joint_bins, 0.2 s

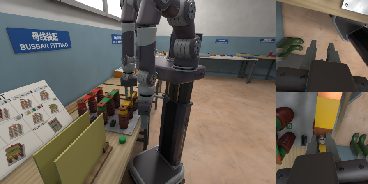R joints -38 35 19 125 121 0 35, 279 -16 1016, 0 0 -100, -89 45 0, 19. L joints 8 33 35 116 5 -3 -57, 324 228 983, 0 0 -100, -70 -72 0, 27. Torso joints 892. Base. Camera 618 631 1351, -49 -78 -39, -85 53 1

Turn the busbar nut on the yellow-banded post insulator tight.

128 133 120 132 126 128 126 84 128 128 128 128 128 128 128 73 128 128 128 128
